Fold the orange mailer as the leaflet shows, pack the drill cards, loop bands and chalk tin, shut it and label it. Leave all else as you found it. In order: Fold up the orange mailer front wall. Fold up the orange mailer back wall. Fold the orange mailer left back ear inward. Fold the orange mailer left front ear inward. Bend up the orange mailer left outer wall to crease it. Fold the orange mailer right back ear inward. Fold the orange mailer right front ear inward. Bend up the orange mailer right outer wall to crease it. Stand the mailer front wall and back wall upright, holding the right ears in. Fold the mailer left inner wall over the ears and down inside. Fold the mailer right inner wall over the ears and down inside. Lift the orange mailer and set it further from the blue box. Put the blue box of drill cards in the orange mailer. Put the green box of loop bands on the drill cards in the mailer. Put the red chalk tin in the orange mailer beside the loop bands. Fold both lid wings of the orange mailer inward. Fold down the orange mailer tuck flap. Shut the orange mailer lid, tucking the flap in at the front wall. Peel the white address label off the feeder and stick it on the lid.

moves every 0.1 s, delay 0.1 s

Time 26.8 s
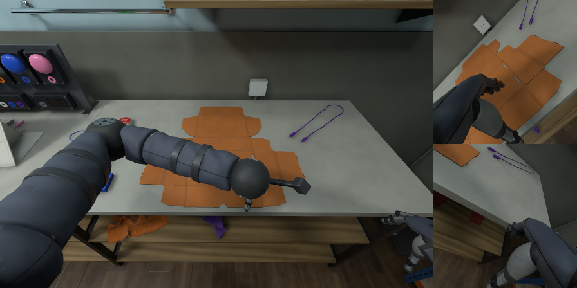C545 R620636287500600500518500598096t515488623i521606624m504606625r487607622l472604602e634532209 L523620320500600500482500402096t515512623i520394624m504397625r487394622l472396602e441572320 E510545

Li495500500m502553457r502561465l506557491
Lm502532458r503545448l507557463
Lm501511476l504530455
Lm500503493l500506469
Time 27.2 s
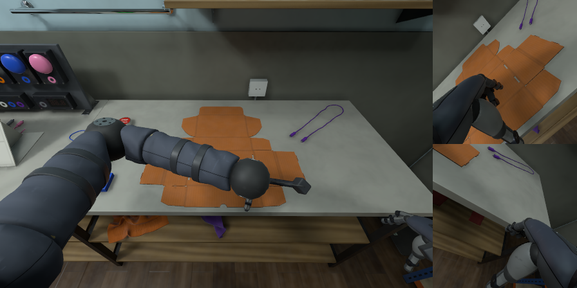C545 R620636287500600500518500598096t515488623i521606624m504606625r487607622l472604602e634532209 L523620320500600500482500402072t515512623i515396624m506455581r490460578l479461580e441572320 E510545

Lm500501495l500500491
Lr500499496l501499496
Re500504497
Re501509491 Lr500500498l501500498
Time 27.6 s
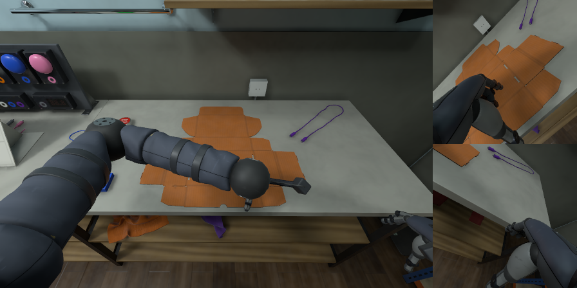C545 R621636287500600500518500598096t515488623i521606624m504606625r487607622l472604602e634531209 L523620320500600500482500402071t515512623i515396624m506457575r490460568l479461561e441572320 E510545

Re501512490 Lr500500499l500500499
Re501511489
Re501510489
Re501510490
